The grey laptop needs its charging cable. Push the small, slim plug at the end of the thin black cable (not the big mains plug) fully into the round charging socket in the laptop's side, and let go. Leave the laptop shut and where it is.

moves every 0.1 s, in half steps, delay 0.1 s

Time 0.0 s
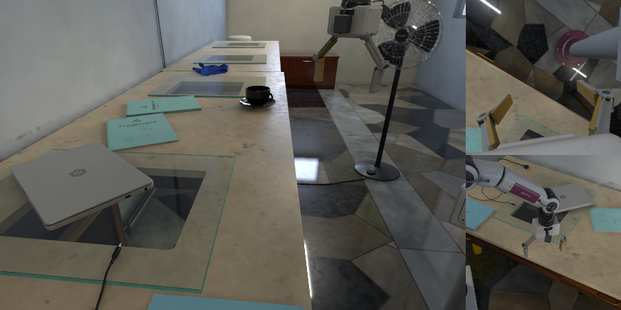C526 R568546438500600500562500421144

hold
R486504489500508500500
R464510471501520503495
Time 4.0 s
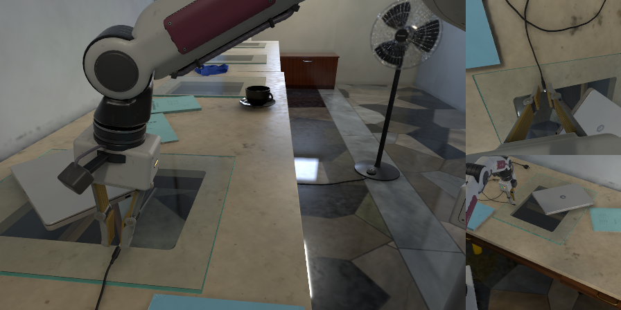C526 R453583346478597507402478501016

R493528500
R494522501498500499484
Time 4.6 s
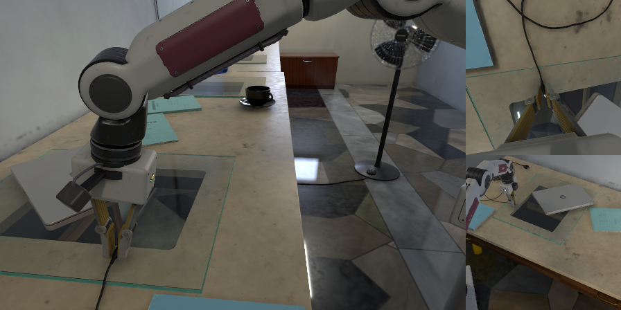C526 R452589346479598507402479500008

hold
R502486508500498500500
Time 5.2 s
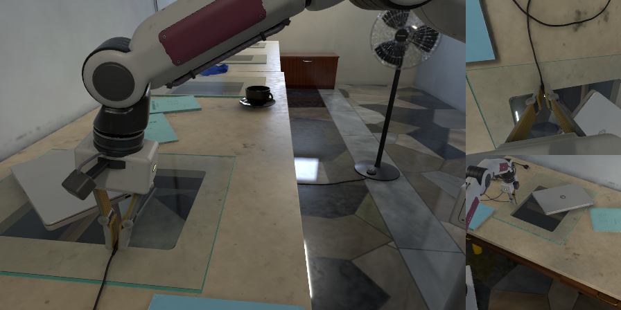C526 R453585349479598506402479495007

R538490572498452503500
R541502574498452503500
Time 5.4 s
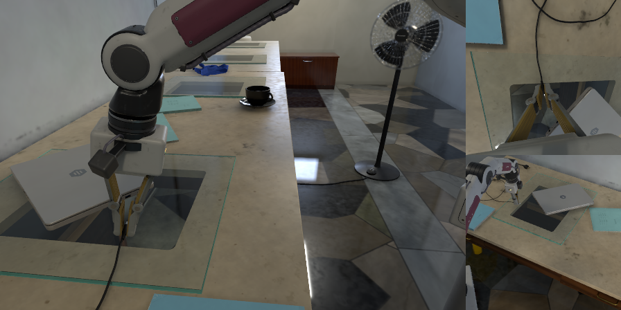C526 R455582354477597502404477483007

R540506576498450503500
R537508577500450504500
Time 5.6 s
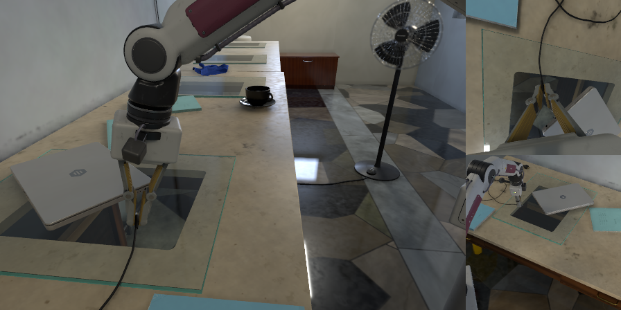C526 R459582361476597498408476470007

R532512578500450504500
R519518580500452504500
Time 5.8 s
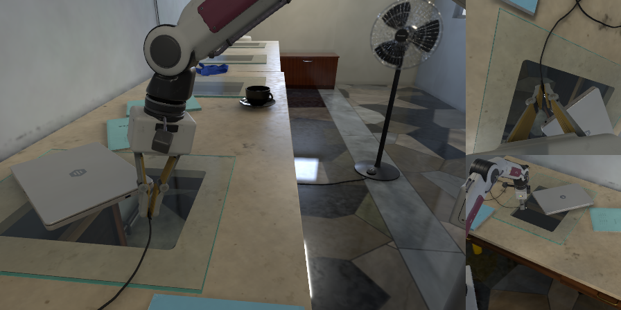C526 R462583367475597494414475457007

R504522578499454506500
R493524566500466504500
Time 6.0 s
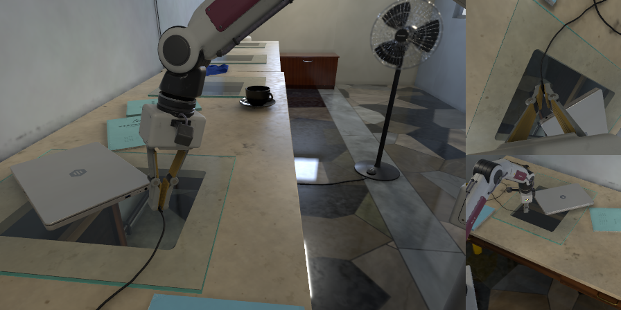C526 R465584374475596490421473445007

R488522551
R488514530
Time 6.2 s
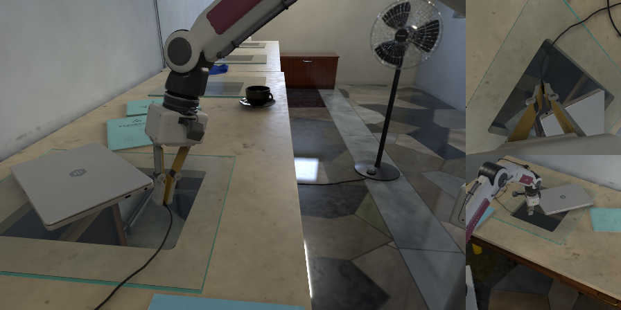C526 R464586380475596486429472436007

R493508515502498501500
hold
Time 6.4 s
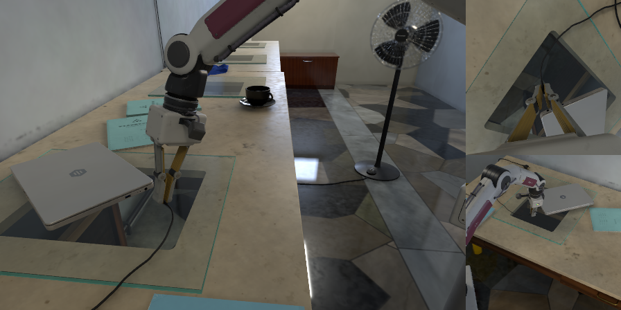C526 R463588384475596486431472434007

R500500500
hold
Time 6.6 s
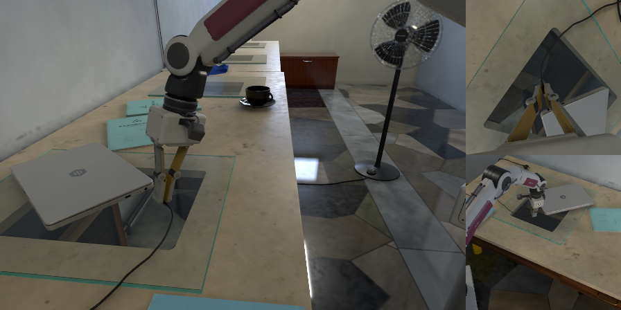C526 R463588384474596486431472433007

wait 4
R493500507
R486502515498500499500
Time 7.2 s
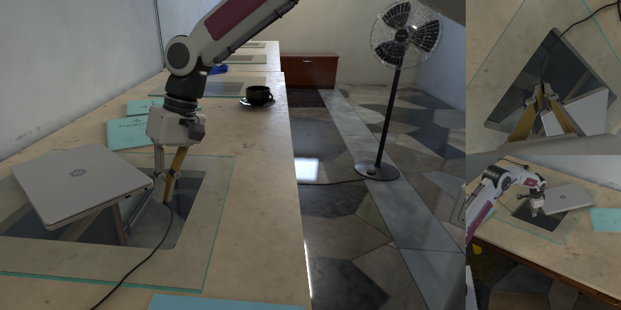C526 R463588384474596486431472433007

R479502522
R475504525497500498500
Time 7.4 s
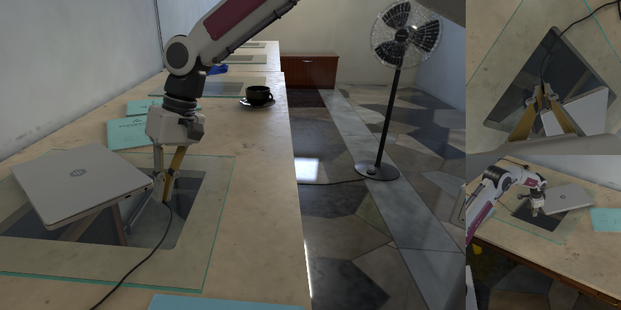C526 R462588385474596486431472433007

R475502525
R478502524
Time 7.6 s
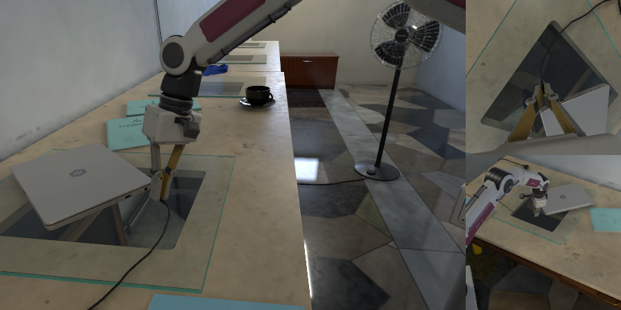C526 R460588387475596485431472433007

R481500519
R486500515
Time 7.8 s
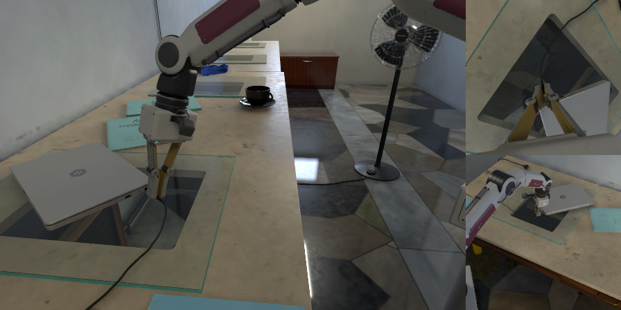C526 R458589389475596485431472434007

R489500510
R493500507
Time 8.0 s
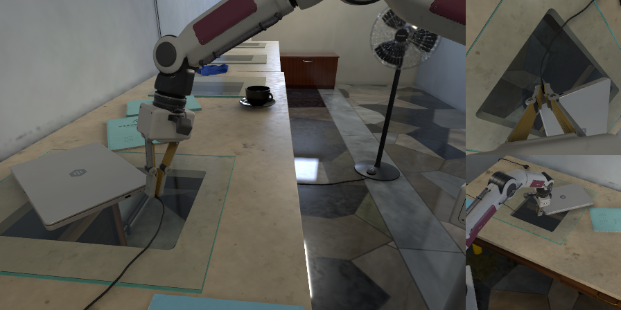C526 R457589391475596485431472434007

R494502506
R494500506
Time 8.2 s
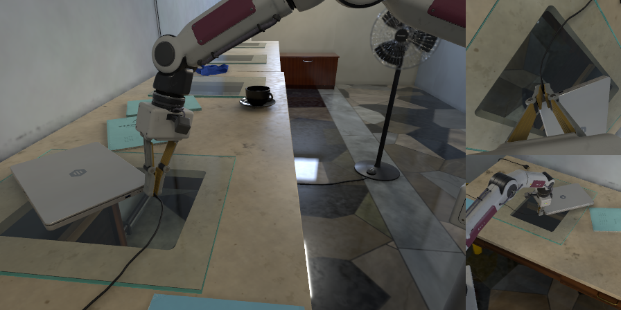C526 R456589392475596485431472434007

R494500506
R494498506
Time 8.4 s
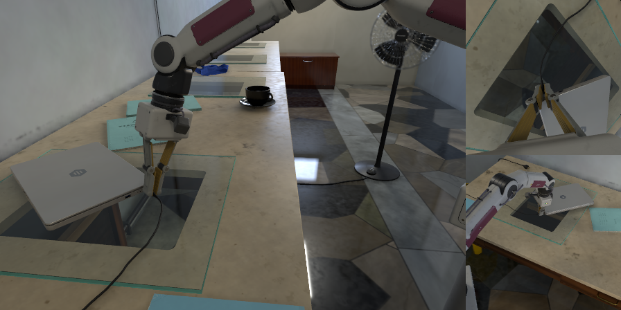C526 R456589392475596485431472434007

hold
hold
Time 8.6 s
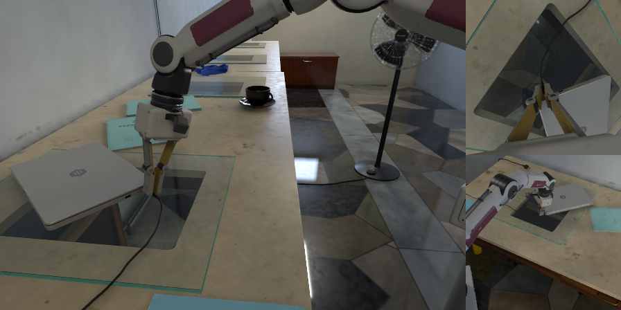C526 R455589392476596484431472434007

hold
R496498502
hold
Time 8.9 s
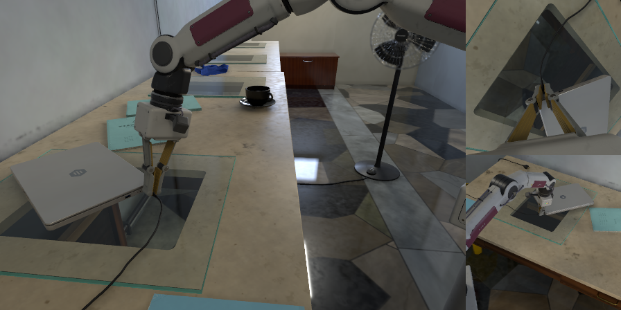C526 R455589392476596484431472434007

R497496501
R498496503
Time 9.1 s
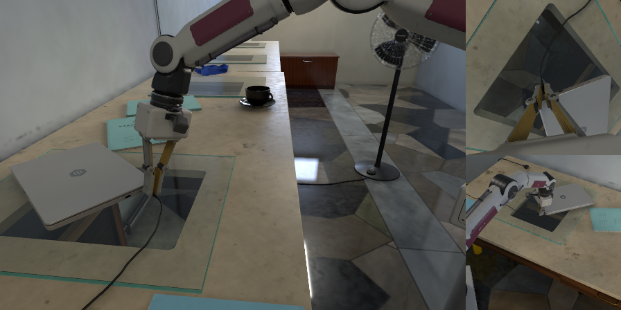C526 R455589392476596484431472434007

R498498503
R501500503
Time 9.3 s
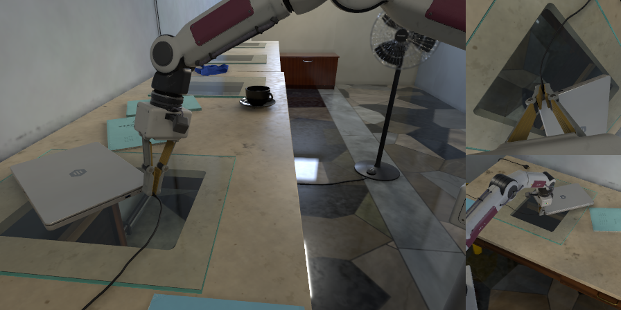C526 R455589392476596484431472434007

R501502503
R500502500
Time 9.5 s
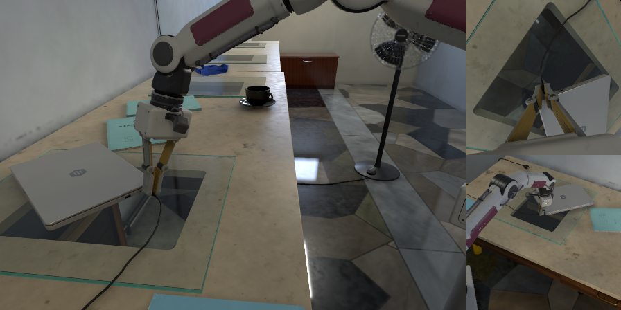C526 R455589392475596484431471433007

hold
R498500499
hold
R498498499
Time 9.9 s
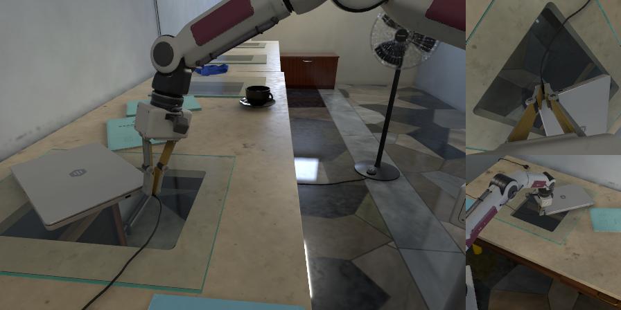C526 R455589392475596485431471434007

R497498501
R498500503
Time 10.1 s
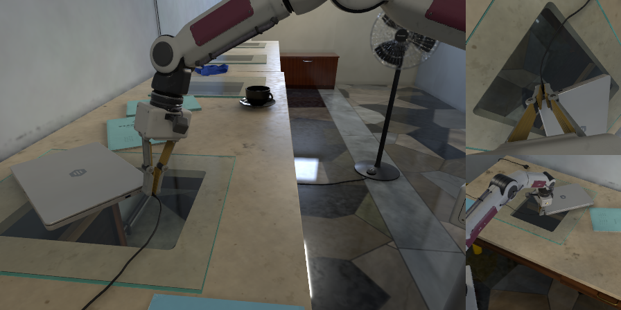C526 R455589392475596485431472434007

hold
hold
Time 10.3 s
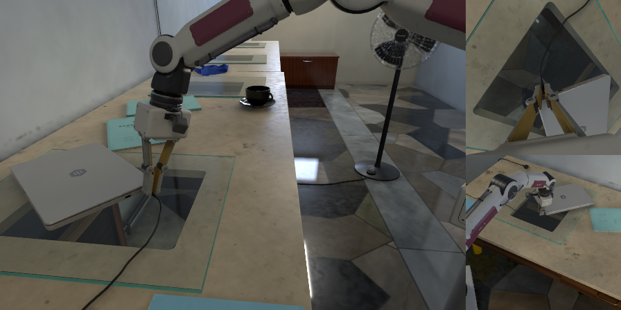C526 R455589392476596485431472434007

hold
R497500505
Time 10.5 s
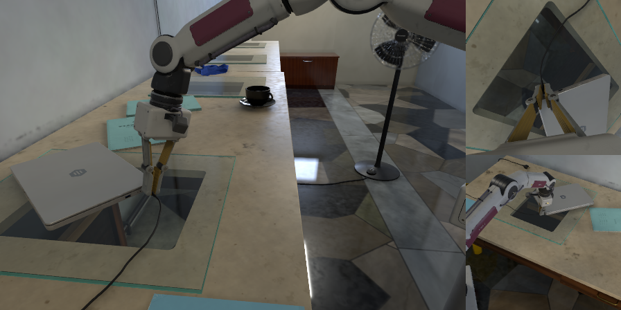C526 R455589393475596485431471434007

R494500506
R492500509
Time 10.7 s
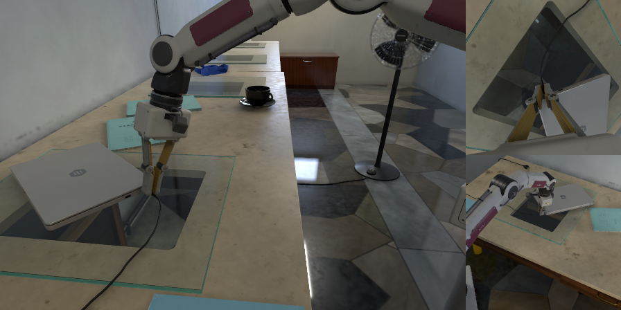C526 R455589393475596485431472434007

R492500509
R489500510
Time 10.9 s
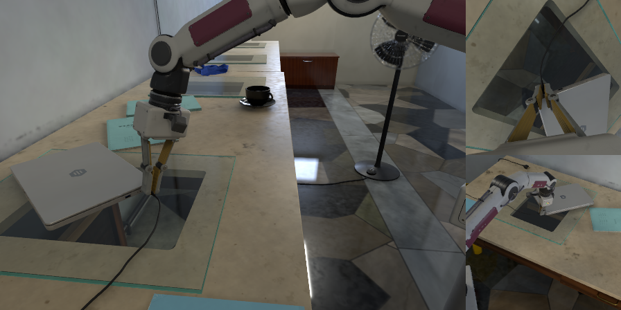C526 R454589393476596484431472434007

R489500510
hold
